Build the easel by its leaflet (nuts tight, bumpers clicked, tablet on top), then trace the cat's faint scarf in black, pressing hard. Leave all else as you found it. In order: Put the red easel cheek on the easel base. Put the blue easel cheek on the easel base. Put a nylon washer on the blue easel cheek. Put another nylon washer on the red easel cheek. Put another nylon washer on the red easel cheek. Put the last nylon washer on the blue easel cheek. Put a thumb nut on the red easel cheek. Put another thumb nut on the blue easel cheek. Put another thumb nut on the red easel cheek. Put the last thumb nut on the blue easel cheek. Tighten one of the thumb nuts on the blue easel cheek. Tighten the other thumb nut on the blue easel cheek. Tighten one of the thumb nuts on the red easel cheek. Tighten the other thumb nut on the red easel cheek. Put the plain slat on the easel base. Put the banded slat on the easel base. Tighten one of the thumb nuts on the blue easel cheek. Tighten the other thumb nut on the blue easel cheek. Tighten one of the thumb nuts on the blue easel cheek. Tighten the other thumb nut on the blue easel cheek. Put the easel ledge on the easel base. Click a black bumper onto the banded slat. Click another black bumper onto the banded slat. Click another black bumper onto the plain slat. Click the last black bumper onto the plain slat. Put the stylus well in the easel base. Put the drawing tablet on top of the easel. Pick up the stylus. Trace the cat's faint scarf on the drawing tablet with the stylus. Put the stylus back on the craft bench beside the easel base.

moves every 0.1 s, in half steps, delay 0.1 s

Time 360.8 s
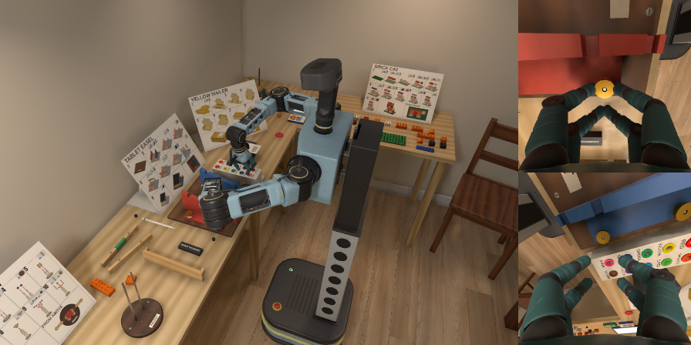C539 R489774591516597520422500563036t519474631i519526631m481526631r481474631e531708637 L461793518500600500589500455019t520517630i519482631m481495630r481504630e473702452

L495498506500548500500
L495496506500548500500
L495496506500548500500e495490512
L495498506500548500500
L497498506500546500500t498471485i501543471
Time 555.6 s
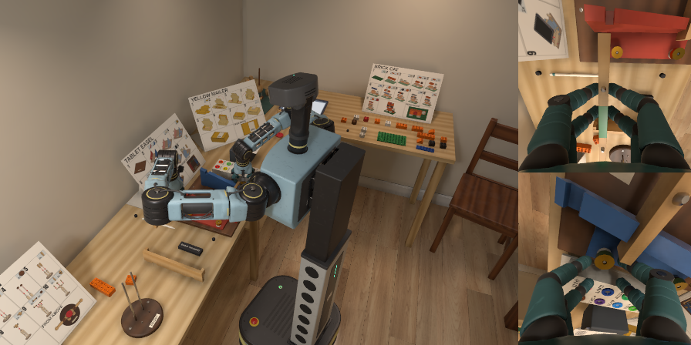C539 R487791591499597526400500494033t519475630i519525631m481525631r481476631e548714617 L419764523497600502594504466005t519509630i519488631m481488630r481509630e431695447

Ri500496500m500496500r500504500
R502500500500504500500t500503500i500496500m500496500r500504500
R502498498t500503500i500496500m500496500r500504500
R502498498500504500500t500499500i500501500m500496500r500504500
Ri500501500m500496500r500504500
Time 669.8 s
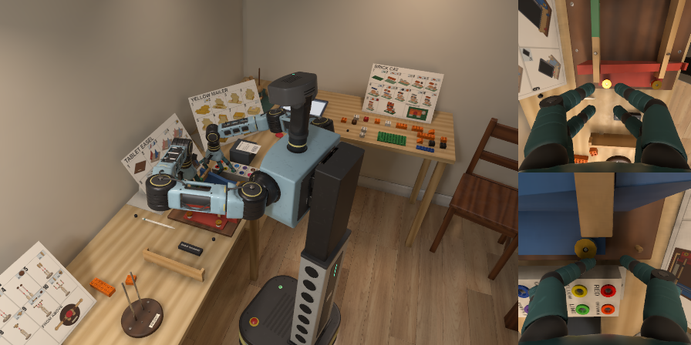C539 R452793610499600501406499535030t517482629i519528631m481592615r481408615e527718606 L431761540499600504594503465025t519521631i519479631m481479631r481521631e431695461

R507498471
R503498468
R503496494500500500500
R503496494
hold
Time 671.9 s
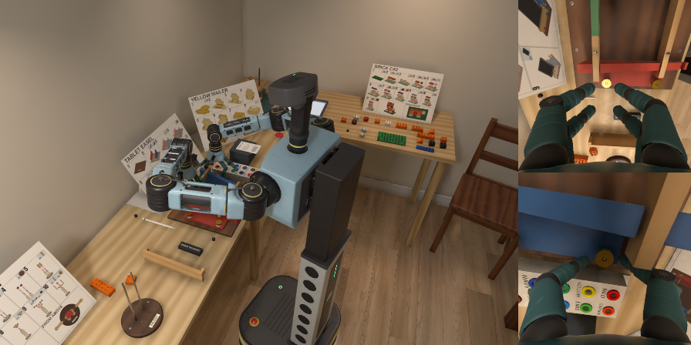C539 R455790604500600499401501516040t518472631i519528631m481592615r481408615e529717608 L431761540499600504594503465025t519521631i519479631m481479631r481521631e431695462

hold
R502504498
hold
R502500500
hold
hold
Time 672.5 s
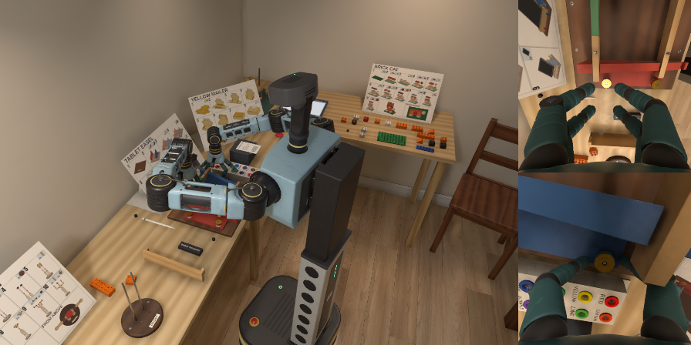C539 R455793604501600499401501512040t518472631i519528631m481592615r481408615e529718607 L431761540499600504594503465025t519521631i519479631m481479631r481521631e431695462

Rt500510500i500490500
Rt500519499i500486498
Rt500519498i500486498
Rt500519497i500486497
Rt501521494i500486496
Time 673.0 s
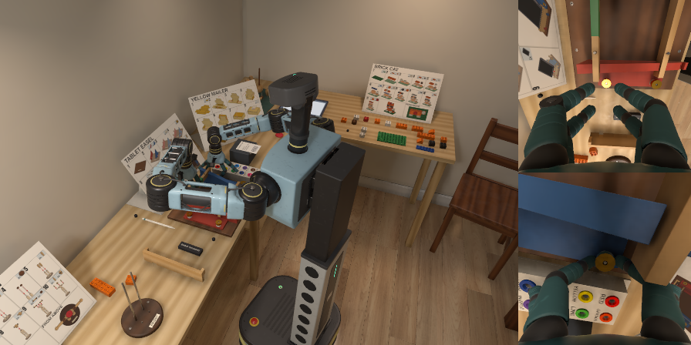C539 R455793604501600499401501512022t518483632i519521632m481592615r481408615e529718607 L432761540498600504594503465025t519521631i519479631m481479631r481521631e431695462

Rt501520494i500484495
hold
R498500500500500502500
hold
hold
hold
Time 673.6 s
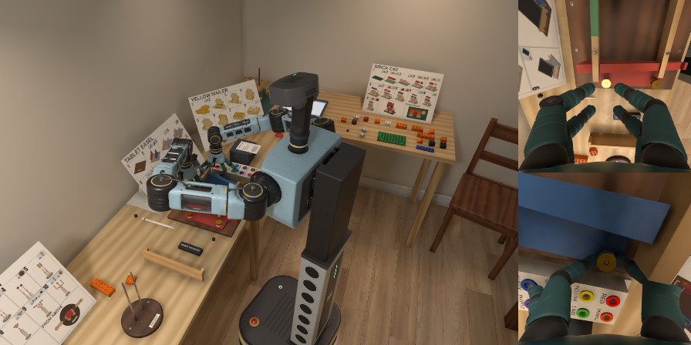C539 R455793604500600499401501511021t519485633i519522632m481592615r481408615e529718607 L432761540498600504594503465025t519521631i519479631m481479631r481521631e431695462

R498500498502516500500
R502500498502530500500
R502500496502542500500
R504500498500546502500
R504500498500548502500e504500502
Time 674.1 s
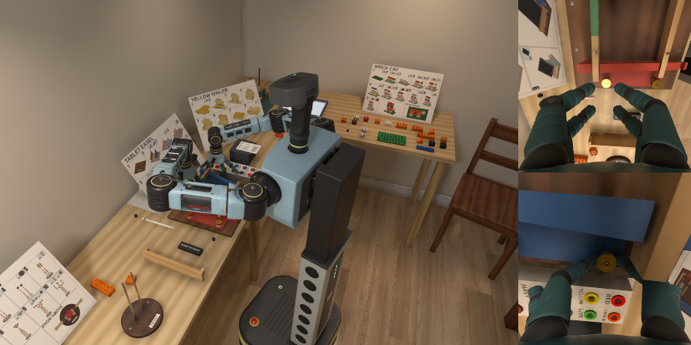C539 R456793603501600500405501530020t519485633i519521632m481592615r481408615e530719607 L431761540498600504594503465025t519521631i519479631m481479631r481521631e431695462

R506500499500548502500
R504500498500548500500
R504498496500548500500
R502498496500548500500
R502498496502548500500
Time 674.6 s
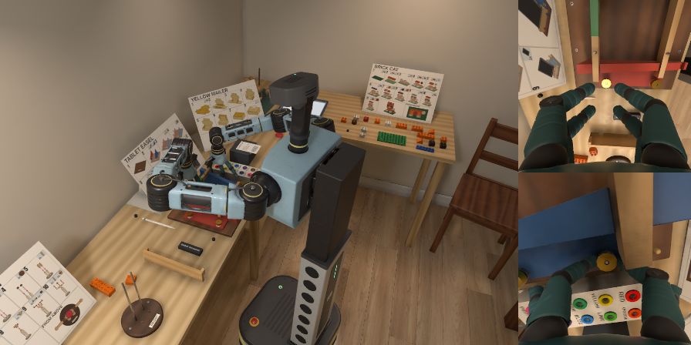C539 R458793603501600499420501560021t518485633i519522632m481592615r481408615e531719608 L431761540498600504594503465025t519521631i519479631m481479631r481521631e431695462

R503498494502548500500
R503500494502546500500
R500500496500534502500
hold
hold
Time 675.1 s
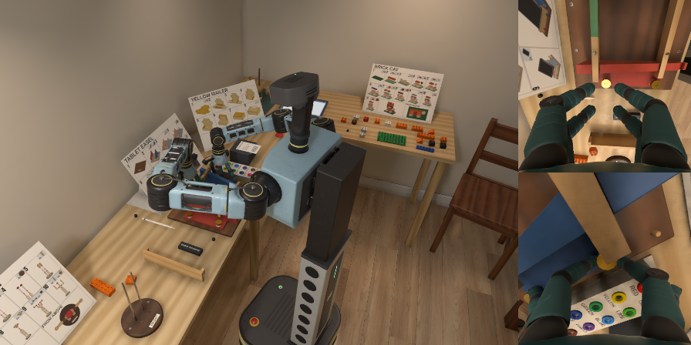C539 R459793602501600499438501579020t518485633i519522632m481592615r481408615e533720609 L432761540498600504594503465025t519521631i519479631m481479631r481521631e431695462

hold
hold
hold
Rt500487499i500510500
Rt500485498i500512500
R498498500t500487497i500512500
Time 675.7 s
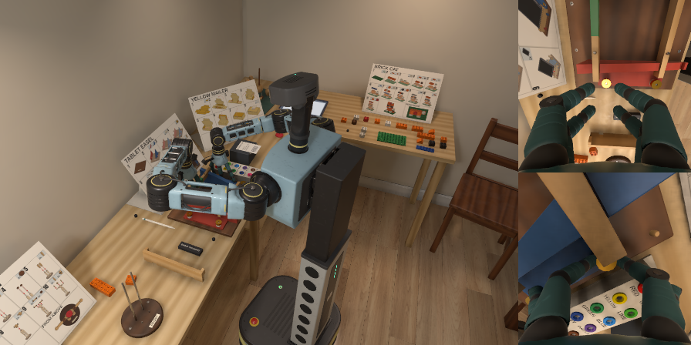C539 R458793602500600499439501579027t519481633i519524632m481592615r481408615e532720609 L431761540498600504594503465025t519521631i519479631m481479631r481521631e431695462

Rt500485497i500506499
Rt500495499i500499499
Rt500501500i500496499
Rt500505501
Rt500504501
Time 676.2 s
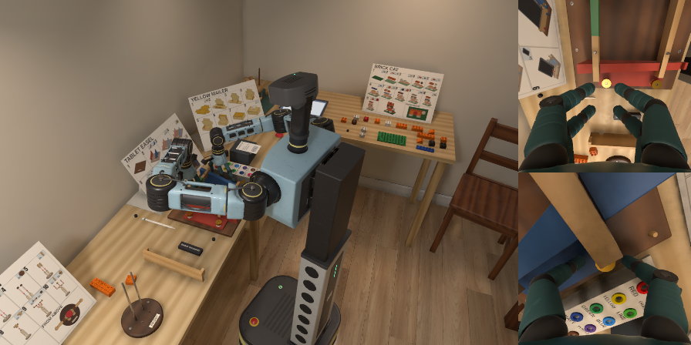C539 R458793602500600499439500579046t519468630i519530631m481592615r481408615e532720609 L431761540498600504594503465025t519521631i519479631m481479631r481521631e431695462

hold
hold
Rt500501500
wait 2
R498498502500470500500e490492497
R495498506500440500500
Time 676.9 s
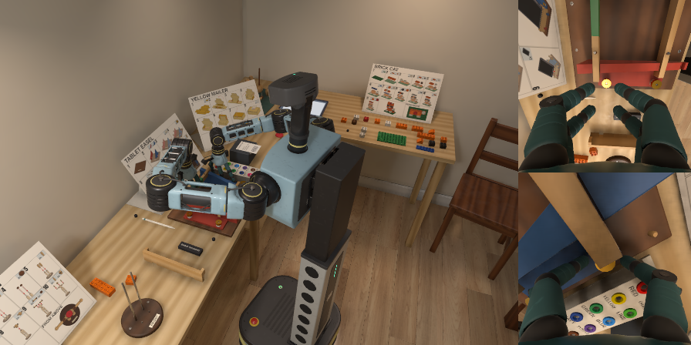C539 R458793602500600499439501579041t519472631i519529631m481592615r481408615e533720609 L431761540499600504594503465025t519521631i519479631m481479631r481521631e431695462

R491498507500416500500
R489500507500410500500
R487498505500410500500
R488498503500416500500
R492498501500440502500
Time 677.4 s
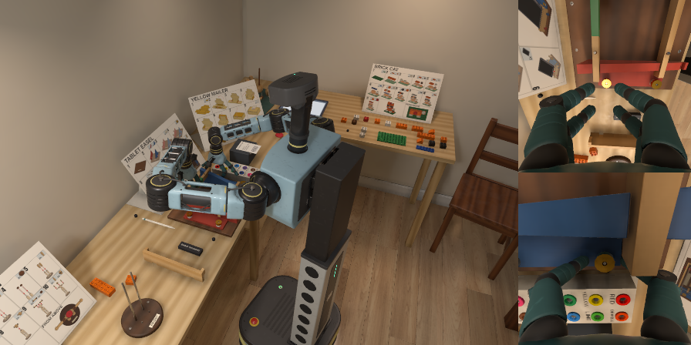C539 R455793604501600499403501525041t519472631i519529631m481592615r481408615e529719607 L431761540499600504594503465025t519521631i519479631m481479631r481521631e431695462

hold
hold
R502498500500498500500
hold
R502498498
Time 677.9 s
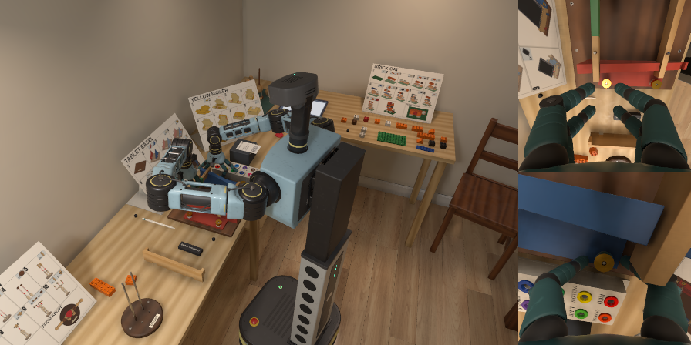C539 R455793604500600499401500511041t519472631i519529631m481592615r481408615e529719607 L431761540499600504594503465025t519521631i519479631m481479631r481521631e431695462

hold
Rt500517500i500491501
Rt500519499i500487499
Rt500519498i500487499
Rt500521494i500486497
Rt500521493i500485496
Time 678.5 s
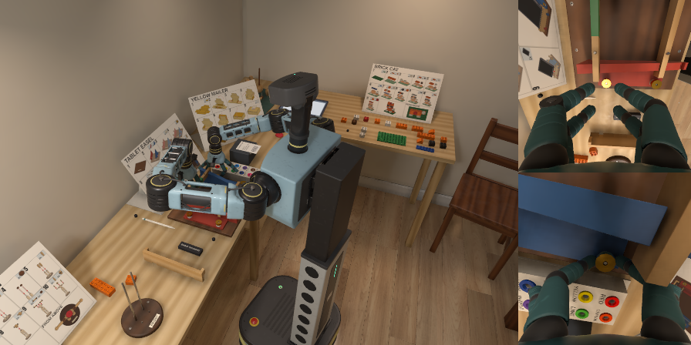C539 R455793604500600499401501511022t519483633i519521631m481592615r481408615e529719607 L432761540498600504594503465025t519521631i519479631m481479631r481521631e431695462

hold
Rt500519493i500483495
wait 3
R498500500502516500500
R502500500502532500500e500494502
R504500498502542500500
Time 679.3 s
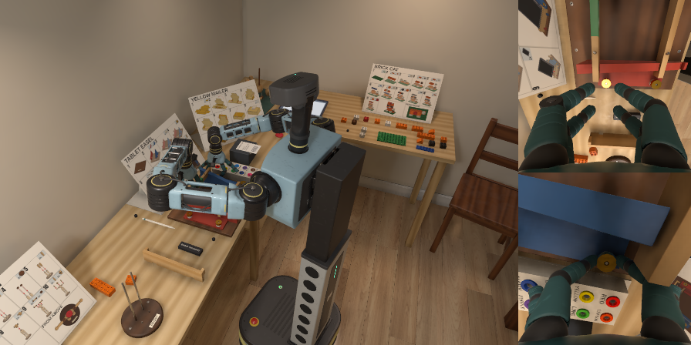C539 R455793603501600499401501515020t519485633i519521632m481592615r481408615e529719607 L432761540498600504594503465025t519521631i519479631m481479631r481521631e431695462

R504500500500546502500
R504500500500548502500
R504500500500548502500
R506500501502548500500
R504500498502548500500
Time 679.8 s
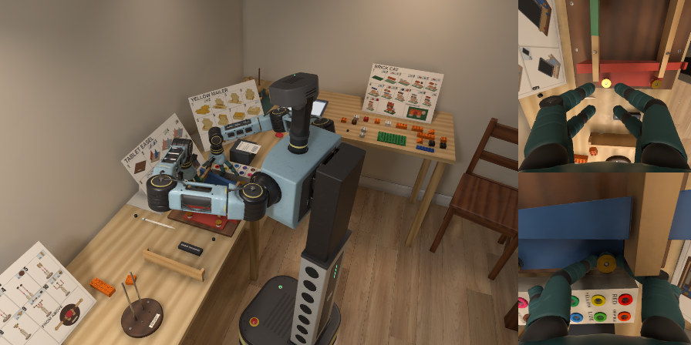C539 R457793603500600499411501545020t518485633i519521632m481592615r481408615e531719608 L432761540498600504594503465025t519521631i519479631m481479631r481521631e431695462

R504500496500548500500
R502498496500548500500
R502498496500548500500
R502500496502546500500
R502500498502534500500
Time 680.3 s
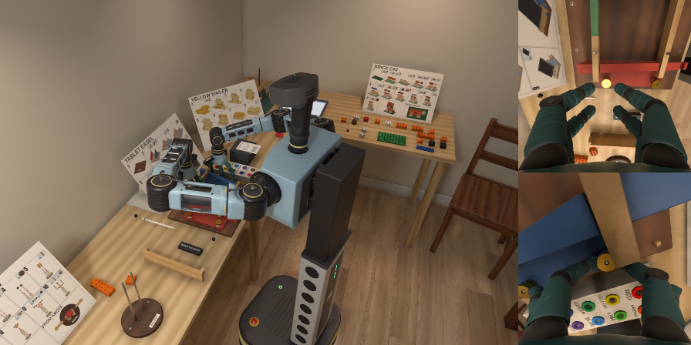C539 R458793602501600499428501570021t517485633i519522632m481592615r481408615e532719609 L431761540498600504594503465025t519521631i519479631m481479631r481521631e431695462

hold
hold
hold
hold
hold
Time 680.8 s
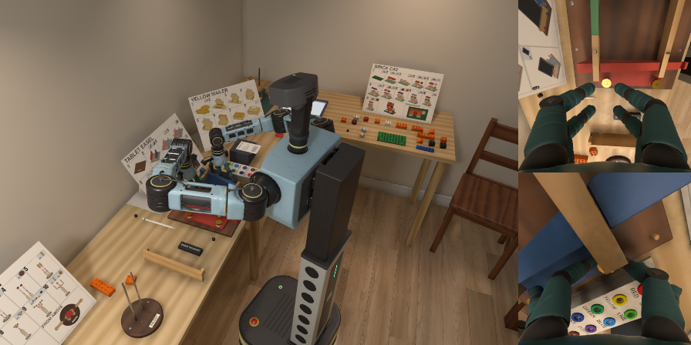C539 R458793601501600499438501579020t518486633i519522632m481592615r481408615e532720608 L431761539499600504594503465025t519521631i519479631m481479631r481521631e431695462

Rt500487499i500510500
Rt500486498i500512499
Rt500487497
Rt500485498i500506499
Rt500495500i500499500
Rt500500501i500496500
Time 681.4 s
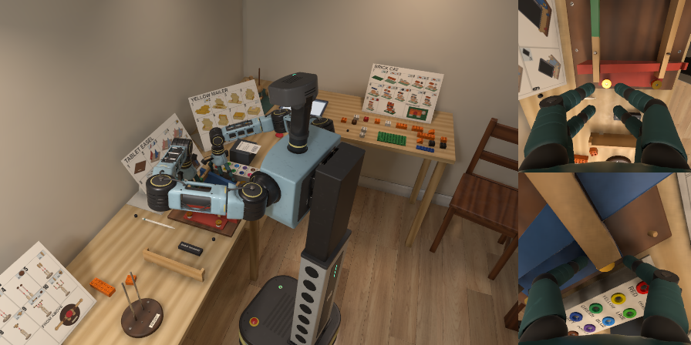C539 R458793602501600500439501579050t518467630i519532631m481592615r481408615e532720609 L431761540499600504594503465025t519521631i519479631m481479631r481521631e431695462

Rt500504501
Rt500503500
Rt500502500
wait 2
R498498502500470500500e492490497
R495498506500440500500
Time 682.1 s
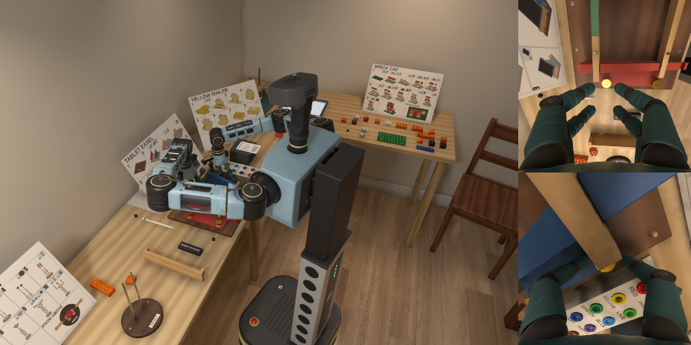C539 R458793602501600500439501579041t518471631i519529631m481592615r481408615e532720609 L431761540499600504594503465025t519521631i519479631m481479631r481521631e431695462

R491498509500416502500
R489498507500410502500
R487500505498410500500
R488498503500416500500
R492498501500440500500
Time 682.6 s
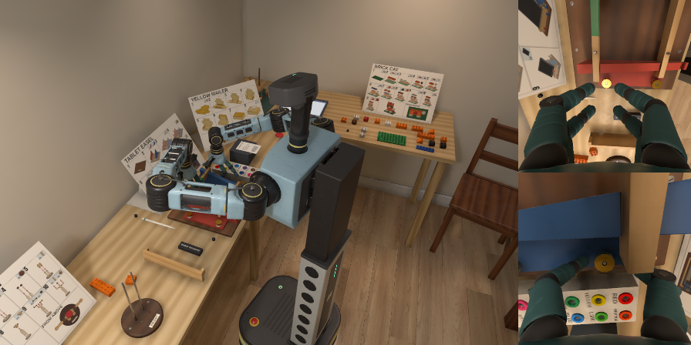C539 R455793603500600499405501531041t518471631i519529631m481592615r481408615e529719607 L431761540498600504594503465025t519521631i519479631m481479631r481521631e431695462

hold
hold
hold
hold
Rt500517500i500489500
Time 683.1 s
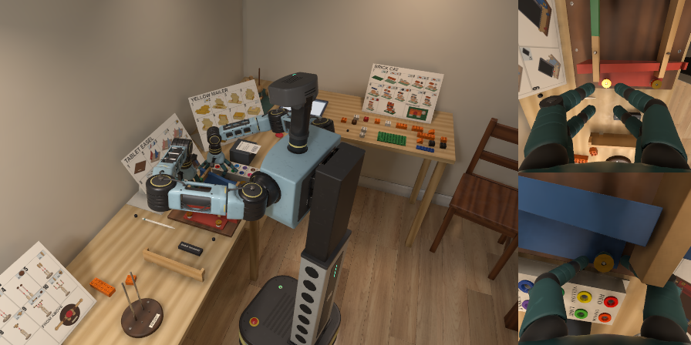C539 R454793604500600500401500512041t518471631i519529631m481592615r481408615e529718607 L431761540499600504594503465025t519521631i519479631m481479631r481521631e431695462

Rt500519499i500486498
Rt500519498i500486498
Rt500521495i500486497
Rt501521494i500486496
Ri500484495
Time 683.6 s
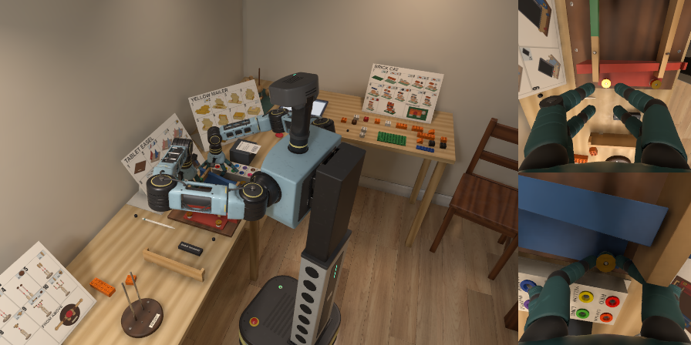C539 R455793603501600499401501512021t518484633i519521632m481592615r481408615e529719607 L432761540498600504594503465025t519521631i519479631m481479631r481521631e431695462

hold
R496500502
Rt499518493
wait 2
R498500500500516502500
R500500500500530502500
R502500500502542502500
R504500500502546500500e502496502
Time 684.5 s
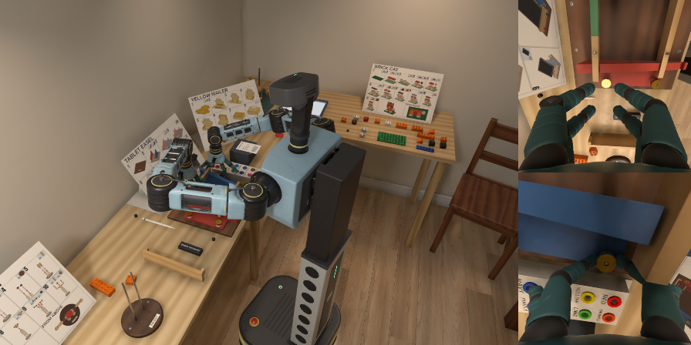C539 R456793603501600499402501520020t519484633i519521632m481592615r481408615e530719607 L432761540498600504594503465025t519521631i519479631m481479631r481521631e431695462

R504500500502548500500
R504500500500548500500
R506500499500548500500
R504500498500548502500
R504498496502548502500
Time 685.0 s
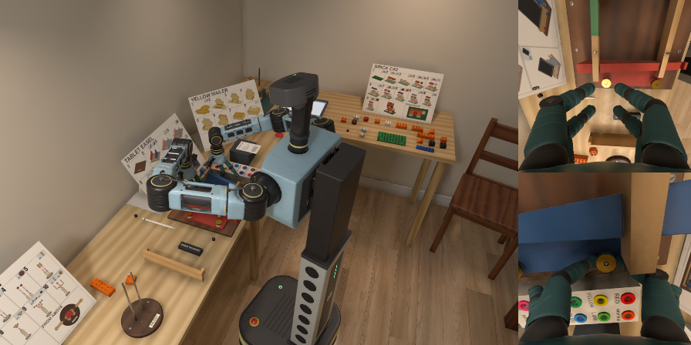C539 R457793603501600499414501551020t518485633i519521632m481592615r481408615e531719608 L432761540498600504594503465025t519521631i519479631m481479631r481521631e431695462

R502498496502548500500
R503498494500548500500
R502498496500546500500
R502500498500534502500
R504500502502520500500
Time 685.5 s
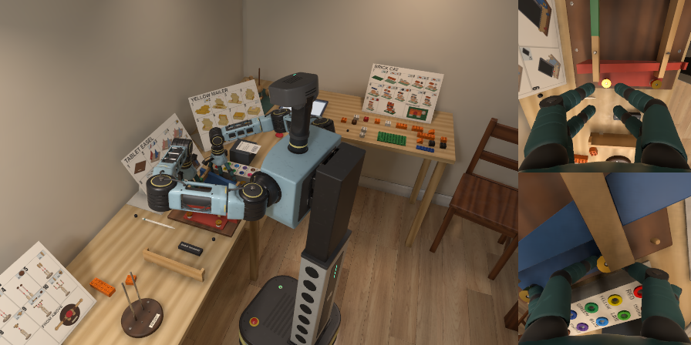C539 R457793601501600499435501576020t518485633i519521632m481592615r481408615e532720608 L431761540499600504594503465025t519521631i519479631m481479631r481521631e431695462

hold
hold
hold
Rt500501498i500505500
Rt500484498i500512499
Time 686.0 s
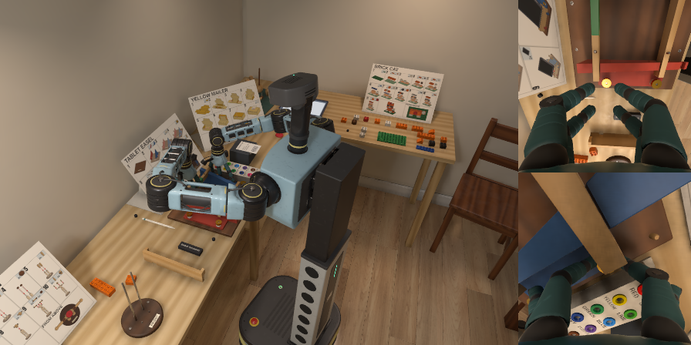C539 R458793601501600500438501579021t518485633i519522632m481592615r481408615e532720608 L431761539499600504594503465025t519521631i519479631m481479631r481521631e431695462

Rt500486497
Rt500485498i500509500
Rt500491499i500501500
Rt500498500i500497500
Rt500503501i500496500
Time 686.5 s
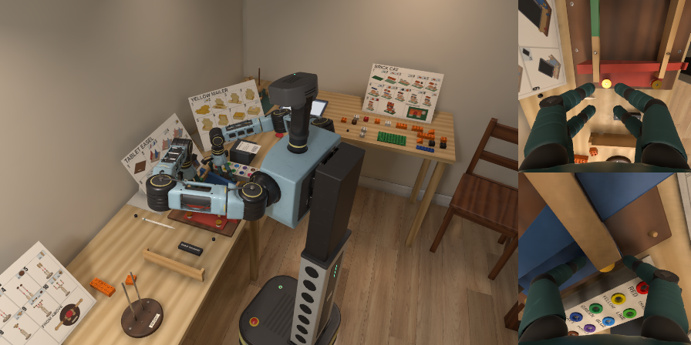C539 R458793602501600500439501579049t518467630i519532632m481592615r481408615e532720609 L431761540499600504594503465025t519521631i519479631m481479631r481521631e431695462

hold
Rt501503500
hold
hold
R502490498500498500500
R500482500500494500500
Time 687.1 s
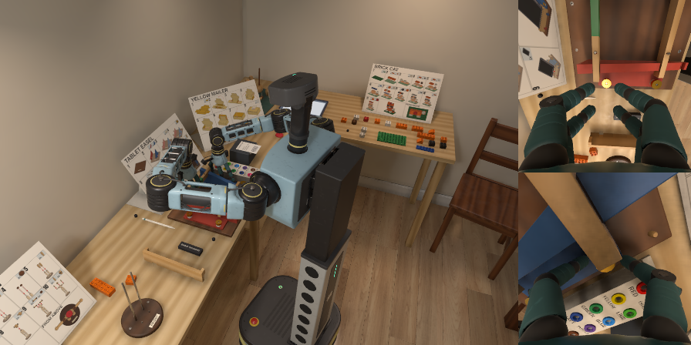C539 R458793602501600500439501579041t519471631i519529632m481592615r481408615e532720609 L431761540499600504594503465025t519521631i519479631m481479631r481521631e431695462

R498472500502484496500
R496470502507470493500
R494472501513454487500e465478485
R494478501520440484500e462476480
R492486501521432486500e462480480
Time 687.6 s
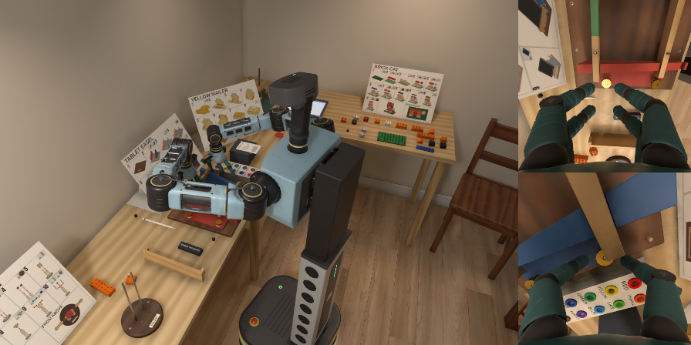C539 R457787603506600507422500563041t519471631i519529632m481592615r481408615e528716607 L431761540498600504594503465025t519521631i519479631m481479631r481521631e431695462

R492494501519434490500e475486486
R496500502513452493500
hold
hold
R502498500
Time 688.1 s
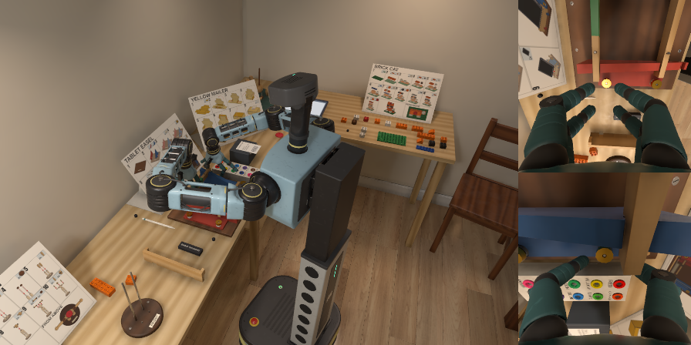C539 R456787603507598517406501535041t519471631i519529632m481592615r481408615e525714606 L431761540499600504594503465025t519521631i519479631m481479631r481521631e431695462

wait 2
R500498498500496500500t500504500i500495499m500462516r500538516
R500498500500494500500
R500498500500494500500t500504500
Ri500498500m500483502r500519503
Rm500487500r500514501
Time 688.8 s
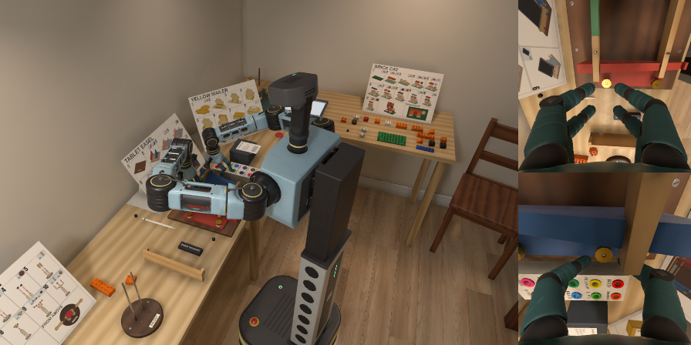C539 R455787603507598518405501533033t519476631i519525631m481557631r481443631e525714606 L431761540499600504594503465025t519521631i519479631m481479631r481521631e431695462

Rm500488500r500513500
Rm500487500r500512500
Rm500487500r500512500
Rm500488500r500512500
Rm500488500r500512500
